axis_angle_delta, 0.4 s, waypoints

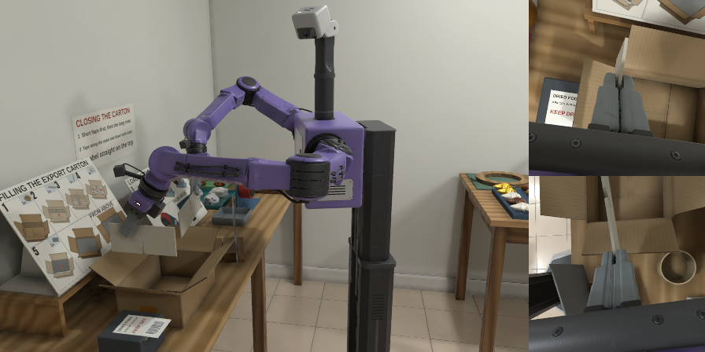R 469 9 266, 3 53 -85, 99 -12 -4, 2. L 596 366 279, 56 -15 -82, -26 -97 0, 6. Base. Camera 285 1464 705, -3 -96 -26, -100 4 -2

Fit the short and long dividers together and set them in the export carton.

right position: 3.5 11.9 -2.5; rotation: 0.34 -0.41 -0.85 1.8; gripper: 0.4
left position: 0.0 0.0 0.0; rotation: -0.90 -0.16 -0.40 0.1; gripper: 0.4
base: 0.0 0.0 0.0
